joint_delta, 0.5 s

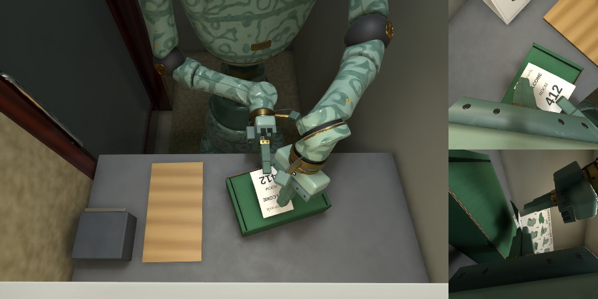R joints 10 8 -49 96 -53 -75 14, 490 -96 966, 97 -24 -7, 6 -1 100, 0. L joints 62 -7 -55 57 66 -89 2, 577 -88 984, 29 -30 -91, -93 -31 -20, 0. Torso joints 415. Base. Camera 708 -246 1597, -43 9 -90, 26 96 -2

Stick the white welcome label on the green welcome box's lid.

R497501496470484511529513 L494477492438471567457501 B500500500
